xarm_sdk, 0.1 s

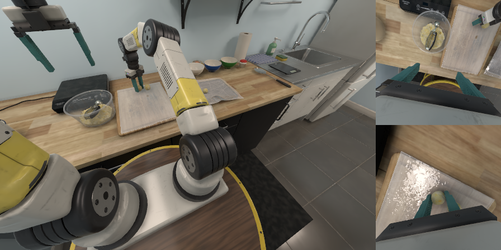R 773 -43 35, 6 4 -100, 63 -78 0, 38. L 500 148 323, 0 0 -100, 0 -100 0, 110. Camera -62 -32 496, 62 -28 -73, -41 -91 0
right.set_servo_cartesian([772.8, -43.4, 35.2, 180.0, -4.1, 39.2])
right.set_gripper_position(293)
left.set_servo_cartesian([500.5, 148.0, 323.4, -180.0, 0.1, 0.0])
left.set_gripper_position(850)

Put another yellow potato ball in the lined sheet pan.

right.set_servo_cartesian([772.8, -43.7, 35.6, 180.0, -4.0, 39.2])
right.set_gripper_position(270)
left.set_servo_cartesian([500.5, 147.8, 323.4, -180.0, 0.1, 0.0])
